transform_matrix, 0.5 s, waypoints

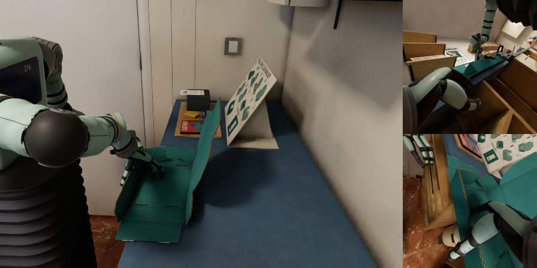R 390 -13 878, -10 -8 -99, 79 60 -13, 81, tips 13 -12 103, 17 88 105, 3 108 100. L 336 225 803, 45 -74 -50, -24 43 -87, 28, tips 13 -19 104, 18 -59 105, 3 -61 105. Base. Camera 578 -764 1382, -1 91 -42, 100 2 2
right matrix: -0.605 0.790 -0.103 0.390 0.797 0.599 -0.084 -0.013 -0.004 -0.133 -0.991 0.878; gripper: 0.081; thumb: 0.013 -0.012 0.103; index: 0.017 0.088 0.105; middle: 0.003 0.108 0.100
left matrix: -0.860 -0.243 0.449 0.336 -0.510 0.433 -0.743 0.225 -0.014 -0.868 -0.496 0.803; gripper: 0.028; thumb: 0.013 -0.019 0.104; index: 0.018 -0.059 0.105; middle: 0.003 -0.061 0.105
base: 0.000 0.000 0.000

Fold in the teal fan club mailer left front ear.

right matrix: -0.602 0.788 -0.128 0.391 0.799 0.594 -0.099 -0.015 -0.002 -0.162 -0.987 0.870; gripper: 0.079; thumb: 0.013 -0.010 0.103; index: 0.018 0.090 0.104; middle: 0.004 0.083 0.106
left matrix: -0.860 -0.246 0.448 0.339 -0.511 0.435 -0.742 0.226 -0.012 -0.866 -0.499 0.801; gripper: 0.032; thumb: 0.013 -0.017 0.105; index: 0.018 -0.062 0.106
